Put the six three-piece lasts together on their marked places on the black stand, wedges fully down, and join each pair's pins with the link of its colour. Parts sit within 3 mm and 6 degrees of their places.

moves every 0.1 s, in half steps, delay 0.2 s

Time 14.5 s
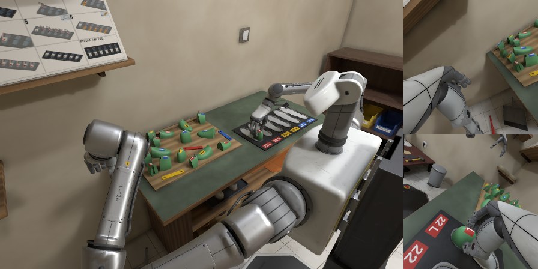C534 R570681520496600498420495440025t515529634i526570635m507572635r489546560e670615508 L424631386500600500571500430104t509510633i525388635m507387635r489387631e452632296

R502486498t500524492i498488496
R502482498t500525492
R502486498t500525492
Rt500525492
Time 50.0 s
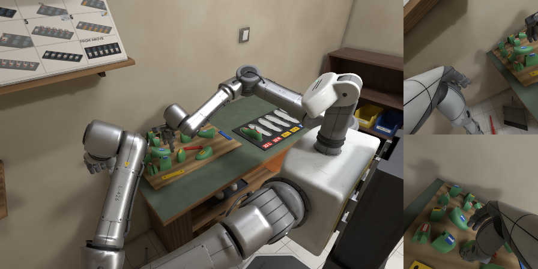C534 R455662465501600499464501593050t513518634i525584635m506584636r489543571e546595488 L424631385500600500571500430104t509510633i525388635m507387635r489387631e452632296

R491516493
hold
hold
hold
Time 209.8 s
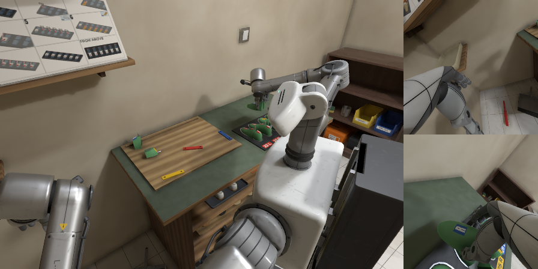C534 R582662565499600499560501580047t513518634i526582636m507582635r489547560e637593493 L401630338500600500584500446104t509510633i525388635m507387635r489387631e447632257

R637504565502518500500t502527494
R637508565502518498500t502527494
R633516563502520498500t502527494
R625532561504518498500t502527494
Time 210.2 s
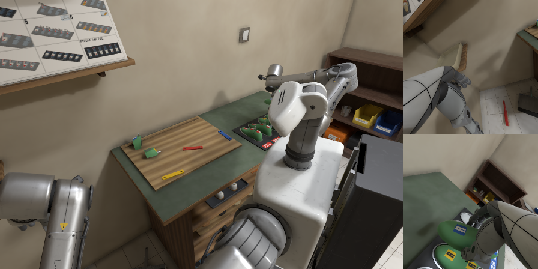C534 R611663579499600499570502571047t513518634i526582636m507582635r489547560e644595488 L401630338500600500584500446104t509510633i525388635m507387635r489387631e447632257

R610544554504516498500t502527494
R575546537504510498500t502527494
R537540517t502527494
R510522503504502500500t502527494
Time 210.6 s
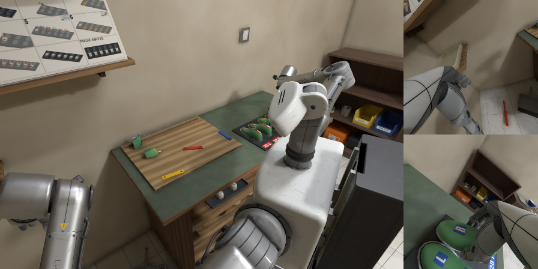C534 R636671591500600499578501562047t513518634i526582636m507582635r489547560e640594491 L401630338500600500584500446104t509510633i525388635m507387635r489387631e447632257

R500506498t502527494
Rt502527494
Rt502527494
Rt502527494
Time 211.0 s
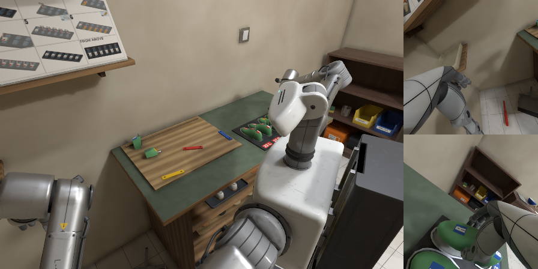C534 R638676592500600500579500561047t513518634i526582636m507582635r489547560e638595493 L401630338500600500584500446104t509510633i525388635m507387635r489387631e447632257

Rt502527494
Rt502527494
R498496496t502527494
Rt502527494
Rt502527494
Rt502527494
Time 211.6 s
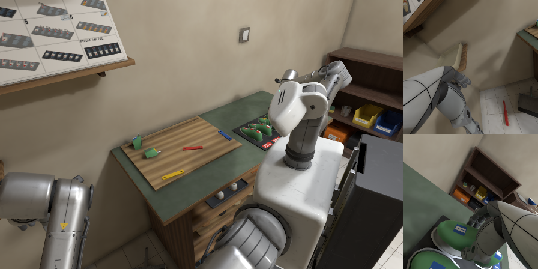C534 R638676592500600500579500561047t513518634i526582636m507582635r489547560e637595493 L401630338500600500584500446104t509510633i525388635m507387635r489387631e447632257

Rt502527494
R502504496t502527494
R502524494t502527494
R502536494502500502500t502527494
R502530496t502527494
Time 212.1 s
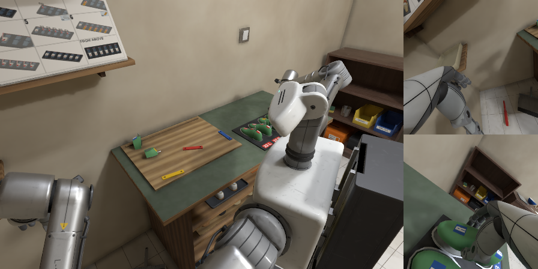C534 R638677592500600501579500561047t513518634i526582636m507582635r489547560e637595493 L401630338500600500584500446104t509510633i525388635m507387635r489387631e447632257

R502518498t502527494
R500512498t502527494
R500508498t502527494
R502506498t502527494
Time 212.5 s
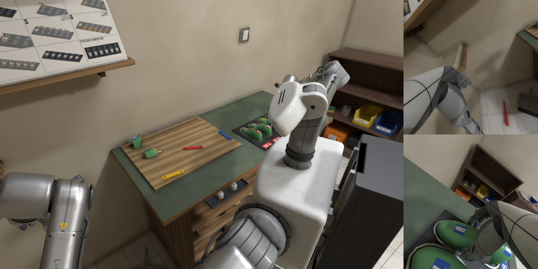C534 R638683592499600501579500561047t513518634i526582636m507582635r489547560e636595495 L401630338500600500584500446104t509510633i525388635m507387635r489387631e447632257

R502502498t502527494
Rt502527494
Rt502527494
Rt502527494
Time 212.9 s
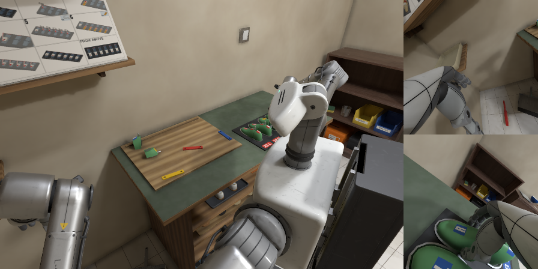C534 R638685592499600501579500561047t513518634i526582636m507582635r489547560e635595496 L401630338500600500584500446104t509510633i525388635m507387635r489387631e447632257

Rt502527494
Rt502527494
Rt502527494
Rt502527494
Rt502527494
R502496496t502527494
Rt502527494
Rt502527494
Rt501522495i499489498m500490497
R500498498t500508499i500496499m500496499
Rt500499500i500501500m499500500
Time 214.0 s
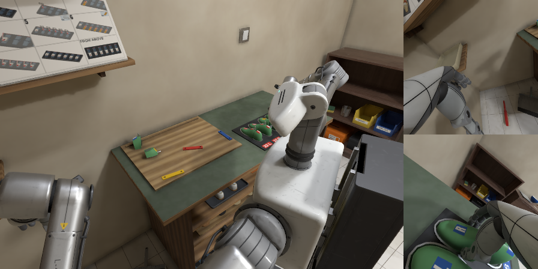C534 R638685592499600501579500561047t513518634i526582636m507582635r489547560e635595496 L401630338500600500584500446104t509510633i525388635m507387635r489387631e447632257

Rm500501500
R500494498i500501500
R502478498t500499500i500501500m500501500
R500456496t500498500i500503500m500502500
R485428491500498500500t499495500i500506500m500505500r500499503
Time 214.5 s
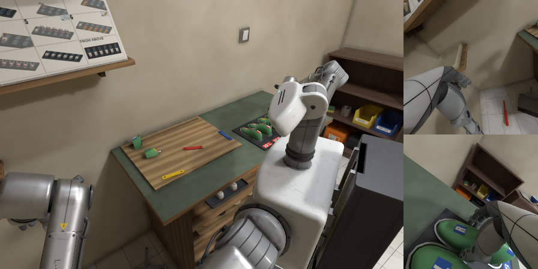C534 R638685592499600501579500561051t513516634i526584636m507584636r489547560e635595496 L401630338500600500584500446104t509510633i525388635m507387635r489387631e447632257

R461412483500494500500t499496500i500505500r500499505e526486474
R424420467500488500500t500498500r500499506
R389438456498484500500r500499506
R364458447498480500500i499500500r500499505
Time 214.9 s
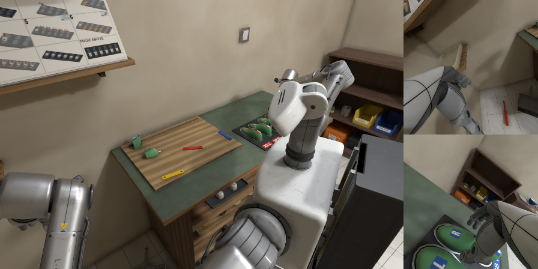C534 R635672591499600502578500562060t512513634i526589636m507588635r489546563e640593491 L401630338500600500584500446104t509510633i525388635m507387635r489387631e447632257

R358474444498480500500r500498504
R356486444498478500500r500498503
R356492444498478500500
R354496442498478502500
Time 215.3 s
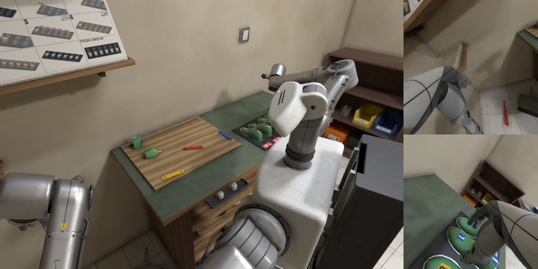C534 R609663581499600502570499572061t512512634i525589635m507589635r489545569e642592489 L401630338500600500584500446104t509510633i525388635m507387635r489387631e447632257

R356498442496478502500
R356500442496478500500
R356500442498478500500
R356500442498480500500
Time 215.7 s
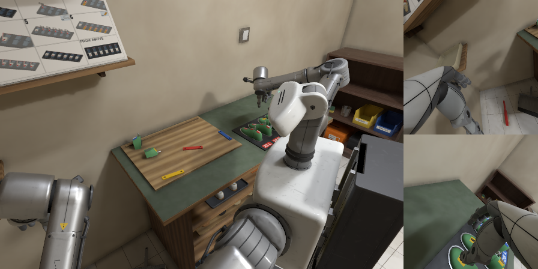C534 R580662570499600502558499581061t512512634i525589635m507589635r489543571e635592494 L401630338500600500584500446104t509510633i525388635m507387635r489387631e447632257

R358500442498480500500e417500546
R358500442498478500500e409496543
R358496444500478502500
R360498444500478500500
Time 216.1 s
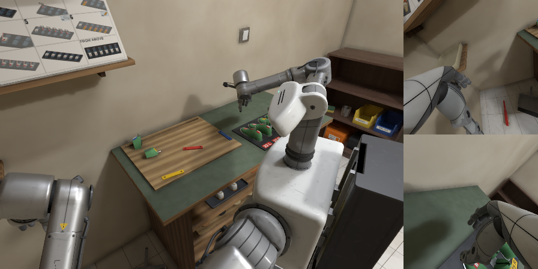C534 R550662558500600501545500589061t512512634i525589635m507589635r489543571e621593503 L401630338500600500584500446104t509510633i525388635m507387635r489387631e447631257

R358498444498478500500
R358500444498480500500
R360498444500480502500e381502516
R360498444500478502500e376498507
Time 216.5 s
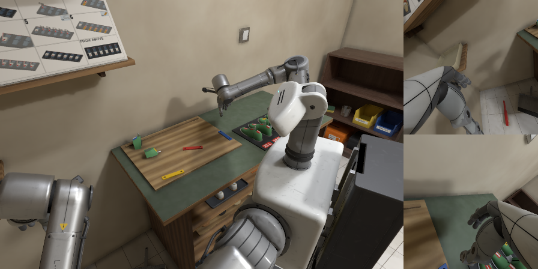C534 R520662547500600500531500595061t512512634i525589635m507589635r489543571e599593511 L401630338500600500584500446104t509510633i525388635m507387635r489387631e447632257

R360496444500478502500
R360498446500480502500
R360500446500480502500
R362500446500478502500e376510475
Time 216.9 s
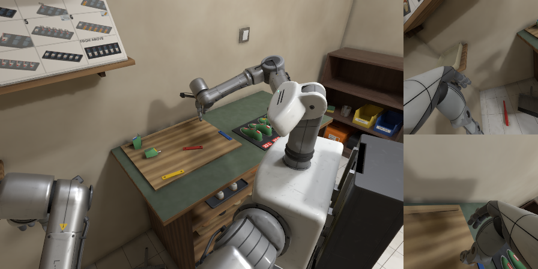C534 R490662535500600500516500599061t512512634i525589635m507589635r489543571e574593513 L401630338500600500584500446104t509510633i525388635m507387635r489387631e447631256

R362498444500478502500e379510466
R362498444500478502500e375514457
R362500446500480502500e378520448
R362502448502480502500e382526440
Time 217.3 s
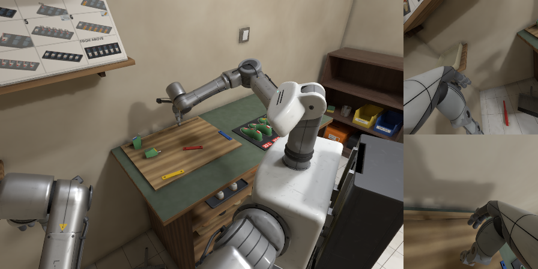C534 R460662524500600500501500600061t512512634i525589635m507589635r489543571e548595508 L401631338500600500584500446104t509510633i525388635m507387635r489387631e447632256

R362502448502478502500e383530430
R366508449500478502500e386534420
R374512453500480504500
R405514465502486504500
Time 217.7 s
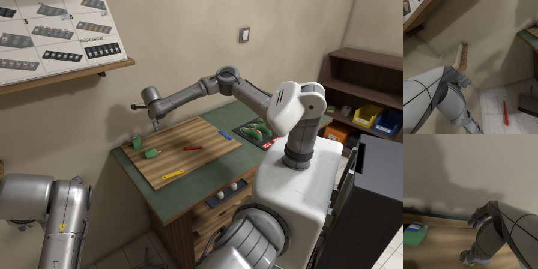C534 R431662512501600500487501599061t512512634i525589635m507589635r489543571e523599495 L401631338500600500584500446104t509510633i525388635m507387635r489387631e447631256

R442516480502492504500
R475512494502496504500
hold
hold
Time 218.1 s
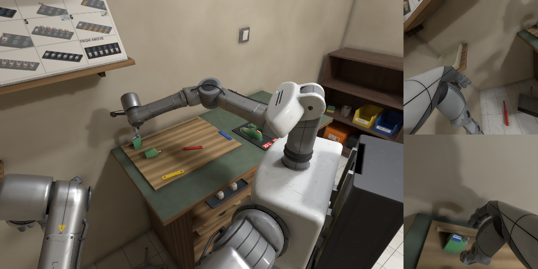C534 R410666504501600499476501597061t512512634i525589635m507589635r489543571e506606481 L400631338500600500584500446104t509510633i525388635m507387635r489387631e447631256

hold
hold
hold
hold
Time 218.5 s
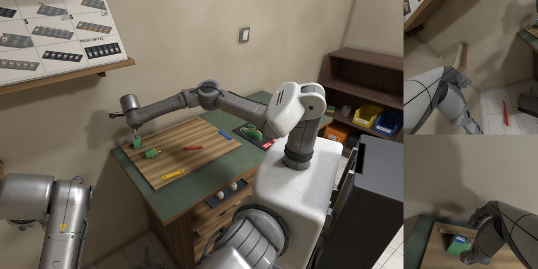C534 R409666504500600500475500597061t512512634i525589635m507589635r489543571e506607480 L401630338500600500584500446104t509510633i525388635m507387635r489387631e447631256

R506500504
hold
hold
hold
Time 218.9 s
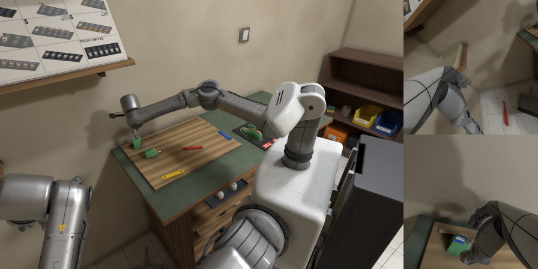C534 R409667504500600500476500597061t512512634i525589635m507589635r489543571e506607480 L401631338500600500584500446104t509510633i525388635m507387635r489387631e447631256

R502522502t500502500i500498500m500497500
R504546502t500501500i500499500m500499500
R504556502t500507500i500497500m500497500r500500499
R504546502t500501500i500499500r500501500
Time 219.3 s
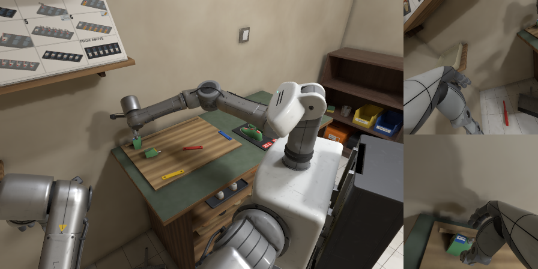C534 R409670504500600500475500597059t512513634i525588635m507588635r489543571e506608480 L401631338500600500584500446104t509510633i525388635m507387635r489387631e447631256

R504536500t500503500i500497500m500497500e491522493
R504526500t500509499i500495500m500495499r500500499e489516491
R502512500t500501500i500499500m500499500r500499500
Ri500499500
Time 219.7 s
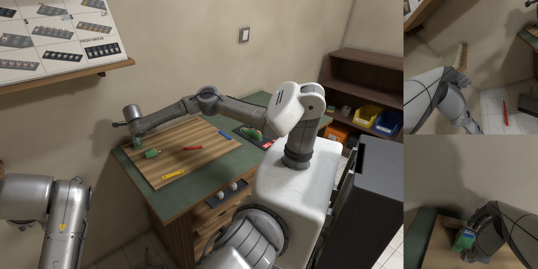C534 R409679505500600500476500597053t513516634i525586636m507585636r489544571e505613481 L401631338500600500584500446104t509510633i525388635m507387635r489387631e447631256

R504498500r500500501
hold
hold
hold
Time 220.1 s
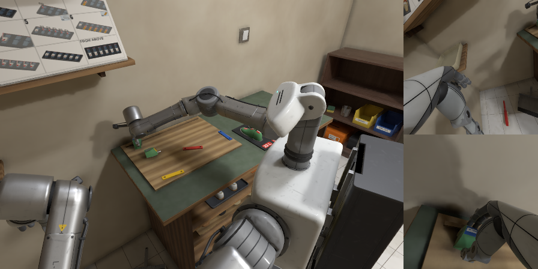C534 R409680505500600500476500597051t513517634i525584636m507584635r489543571e505614480 L401631338500600500584500446104t509510633i525388635m507387635r489387631e447631256

hold
hold
R502498498
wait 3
Rt501504500i500496500m500496500
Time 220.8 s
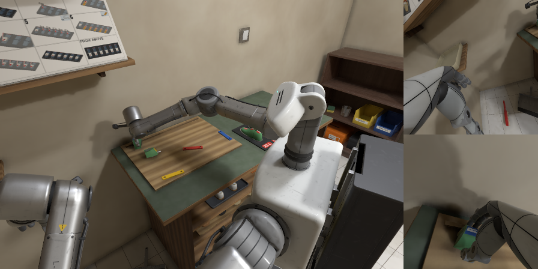C534 R409680504500600500476500597051t513517634i525584636m507585635r489543571e505614480 L401631338500600500584500446104t509510633i525388635m507387635r489387631e447631256

Rt501506500i500495500m500495500
Ri500495500m500495500
Rt501505500i500495500m500495500
Rt501504500i500495500m500495500
Rt500504499i500498499m500498499
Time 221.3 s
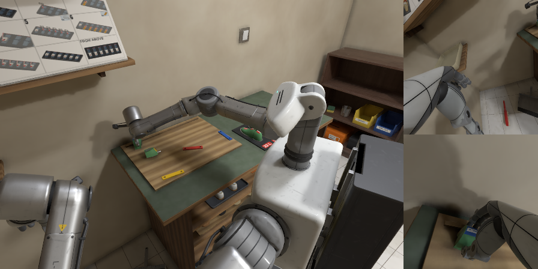C534 R409680504500600500476500597041t514522634i525579636m507579636r489543571e505614480 L401631338500600500584500446104t509510633i525388635m507387635r489387631e447631256

Rt501514497i500494499m499494498r500500498
Rt502524494i499490498m499490497r500500497
R504486502t502526493i499488497m499488496r500500497
R506466502t502526493i499486497m500487496r500500497
R527444508500502500500t502526493r500500497
R562426520500508500500t502526493r500500497
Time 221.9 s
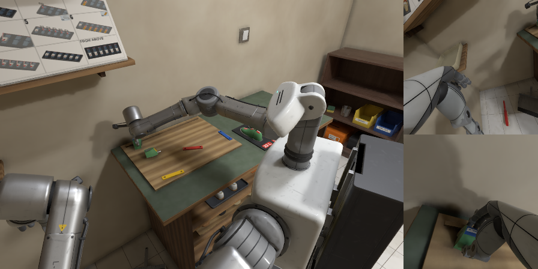C534 R409680504500600500476500597037t514524634i526578635m507578635r489543569e505614480 L401631338500600500584500446104t509510633i525388635m507387635r489387631e447631256

R599426533498514500500t502526493i498487497r500500497e573438565
R625442543498518500500t502527493r500501497e593444574
R640464548498520498500t502527493r500501497e603456571
R646478550498520498500t502527493r500501497e609468567
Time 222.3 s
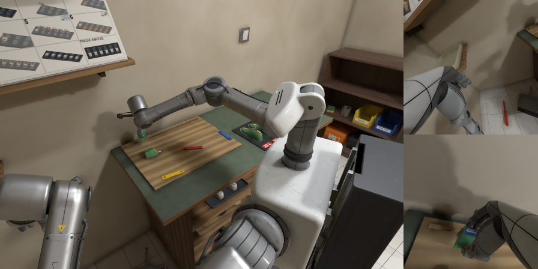C534 R419667508499600500480499598037t514524634i526577635m507577635r489543565e515604490 L401631338500600500584500446104t509510633i525388635m507387635r489387631e447631256

R648486550498520496500t502526493r500501498e612476558
R648492552498522496500t502526493e612482548
R648498552498522496500t502526493r499502499e613488540
R648498552498522498500t502526493e617490534
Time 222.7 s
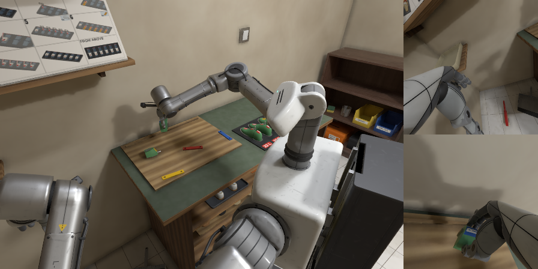C534 R448661517499600500494499600037t514524634i526577635m507577635r489545561e539596504 L401630338500600500584500446104t509510633i525388635m507387635r489387631e447631256

R648498550500520498500t502526493e618492526
R648498550500520498500t502526493e620494518
R648500550498522498500t502526493e619492508
R648500550498522498500t502526493
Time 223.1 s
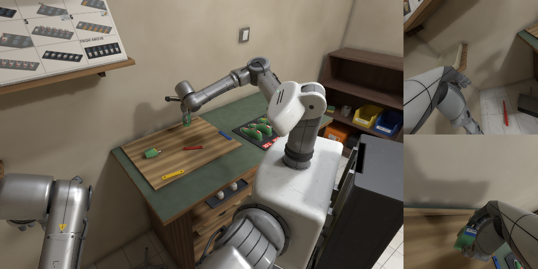C534 R478661528499600500509500600037t514524634i526577635m507577635r488547560e565593512 L401630338500600500584500446104t509510633i525388635m507387635r489387631e447632256

R648500550500522498500t502526493
R648500550500520498500t502526493
R646498550498520498500t502526493
R646498550498522498500t502526493
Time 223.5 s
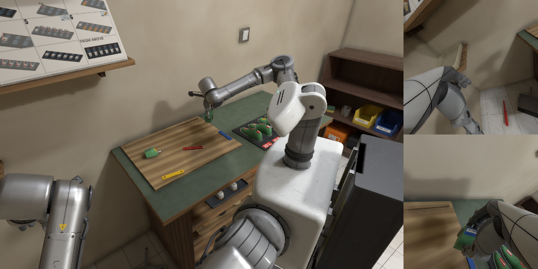C534 R508661538499600500524500597037t514524634i526577635m507577635r488547560e591592512 L401630338500600500584500446104t509510633i525388635m507387635r489387631e447632256

R644498548500522498500t502526493
R646500548500520498500t502526493
R644498546500520498500t502526493
R644498546500520498500t502526493
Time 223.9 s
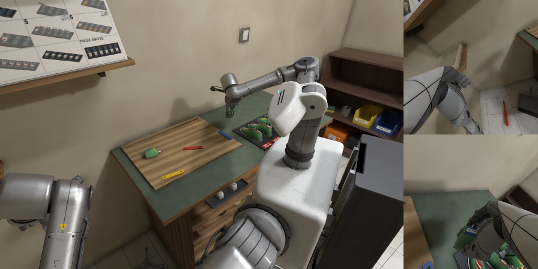C534 R538661548499600500538501593037t514524634i526577635m507577635r488547560e615592506 L401630338500600500584500446104t509510633i525388635m507387635r489387631e447632256

R644498548502520498500t502526493
R644498548502520500500t502526493
R644498546502522500500t502526493e559504456
R644496546500522500500t502526493
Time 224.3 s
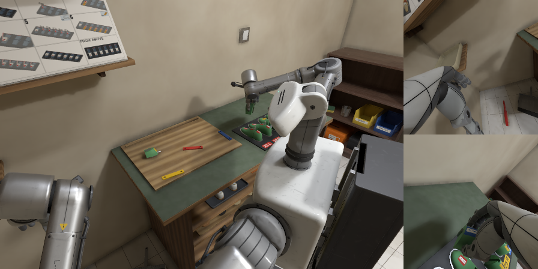C534 R568661559500600499550501586037t514524634i526577635m507577635r488547560e633592496 L401630338500600500584500446104t509510633i525388635m507387635r489387631e447632257

R642498546500520500500t502526493
R644498548502520498500t502526493
R642498546502520498500t502526493
R642498546502520500500t502526493e517502483
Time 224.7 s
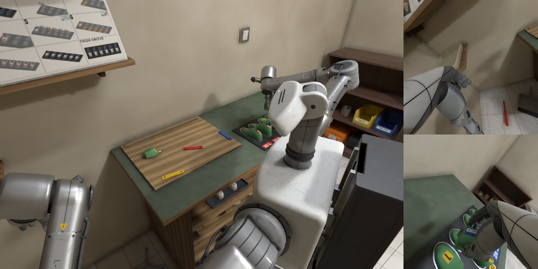C534 R598661569499600499563501578037t514524634i526577635m507577635r488547560e645592486 L401630338500600500584500446104t509510633i525388635m507387635r489387631e447632257

R642498546502520500500t502526493e509504491
R635500545502520500500t502526493e500504502
R611502536502516498500t502526492e494502506
R576502525504512498500t502526492
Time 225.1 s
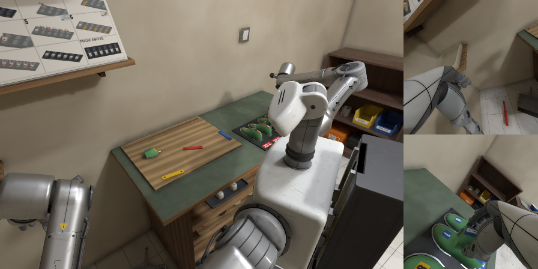C534 R627662579499600499573502568037t514524634i526577635m507577635r488547560e648592482 L401630338500600500584500446104t509510633i525388635m507387635r489387631e447632257

R541502513t502526493
R516498505502502498500t502526493
Rt502526493
Rt502526493
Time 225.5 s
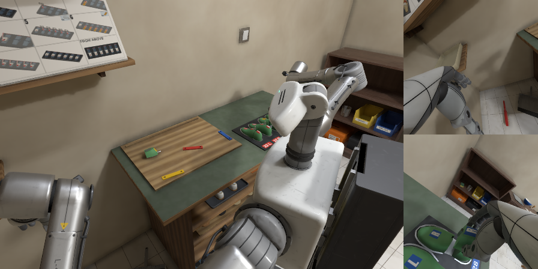C534 R645663585499600500579501561037t514524634i526577635m507577635r488547560e648592483 L401630338500600500584500446104t509510633i525388635m507387635r489387631e447632257

Rt502526493
Rt502526493
Rt502526493
R498498496t502526493
Rt502526493
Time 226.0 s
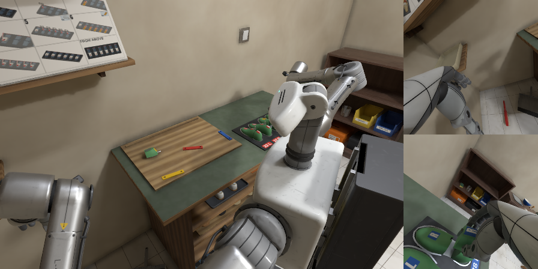C534 R645663585500600500579500561037t514524634i526577635m507577635r488547560e647592484 L401630338500600500584500446104t509510633i525388635m507387635r489387631e447632257

R498496496t502526493
Rt502526493
Rt502526493
R502498498t502526493
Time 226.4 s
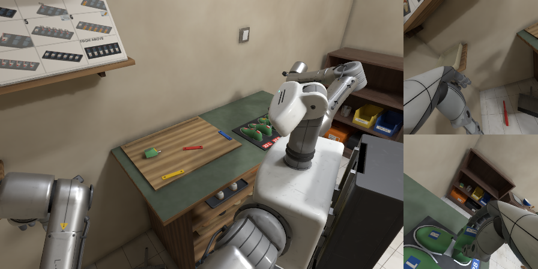C534 R645663585500600500579500561037t514524634i526577635m507577635r488547560e647592483 L401630338500600500584500446104t509510633i525388635m507387635r489387631e447632257

R502504498502502502500t502526493
R500508496t502526493
R500512496t502526493
R500512496t502526493
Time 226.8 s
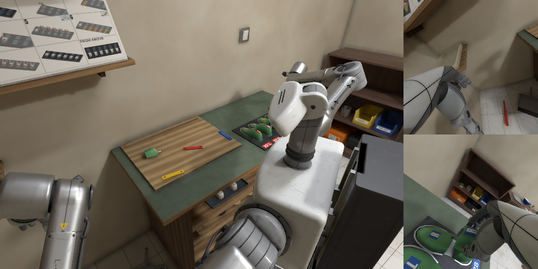C534 R645664585499600501580500560037t514524634i526577635m507577635r488547560e647592483 L401630338500600500584500446104t509510633i525388635m507387635r489387631e447632257

R500518498t502526493
R500524500t502526493
R500530500t502526493
R500536498t502526493
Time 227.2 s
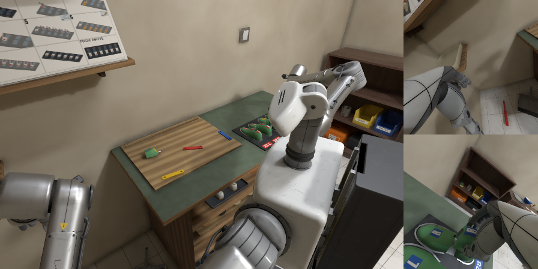C534 R645668585499600501580500560037t514524634i526577635m507577635r488547560e647592484 L401630338500600500584500446104t509510633i525388635m507387635r489387631e447632257

R502540496t502526493
R502540496t502526493
R502532496t502526493
R502524496t502526493
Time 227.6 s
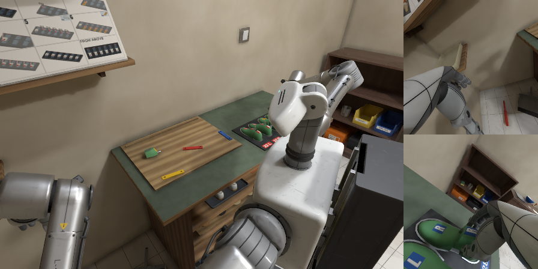C534 R645676585499600500580500560037t514524634i526577635m507577635r488547560e645593486 L401630338500600500584500446104t509510633i525388635m507387635r489387631e447632257

R502514496t502526493
R500508498t502526493
R500502498t502526493
Rt502526493
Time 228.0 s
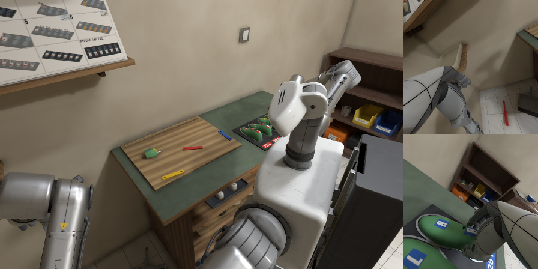C534 R645681584499600501580500560037t514524634i526577635m507577635r488547560e643593488 L401630338500600500584500446104t509510633i525388635m507387635r489387631e447632257

Rt502526493
Rt502526493
Rt501520495i499490498m500491497
R500500498t500507499i500497499m500497499
Rt500499500i500501500m500501500
hold
R500496498t500499500
R502476498i500501500m500501500
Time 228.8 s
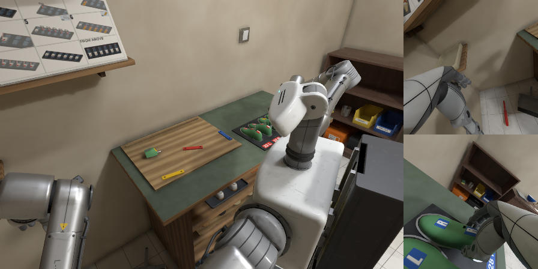C534 R645681584499600501580500560040t514523634i526579635m507579635r488547560e643593488 L401630338500600500584500446104t509510633i525388635m507387635r489387631e447632257

R502452498t500497500i500503500m500503500
R502428498t499495500i500506500m500506500r500499503e523502478
R500416498i500504500m500504500r501497506
R500422498t500498500r501497507
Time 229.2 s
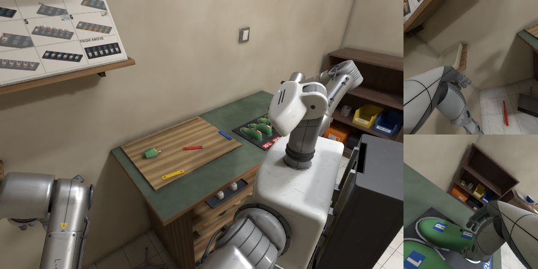C534 R645675584499600501580500560044t514521634i526581636m507581635r488547560e644592487 L401630338500600500584500446104t509510633i525388635m507387635r489387631e447632257

R502438498498500498500r500498507
R502464498
Rr500500503
hold
